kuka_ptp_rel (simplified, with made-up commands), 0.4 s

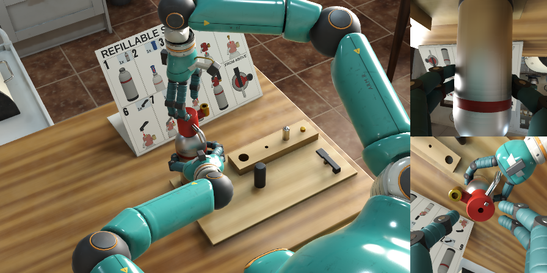R joints 118 61 -89 75 -68 95 110, 541 -230 1118, -1 0 -100, -32 95 0, 54, tips 0 -36 145, 12 35 146, -12 36 147. L joints 101 13 -93 87 18 -56 7, 537 -232 959, 74 -50 -44, 56 83 -1, 64, tips 0 47 145, 12 -35 146, -12 -35 145. Torso joints 470. Base. Camera -118 390 1916, 50 -50 -71, -75 -66 -6

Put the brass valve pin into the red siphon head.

R: PTP_REL {A1 0.39, A2 -0.04, A3 0.19, A4 -0.35, A5 0.12, A6 0.58, A7 -0.08}
R: GRIP(54.5)
L: PTP_REL {A1 0.02, A2 0.05, A3 0.01, A4 0.09, A5 -0.02, A6 -0.05, A7 0.01}
L: GRIP(49.1)
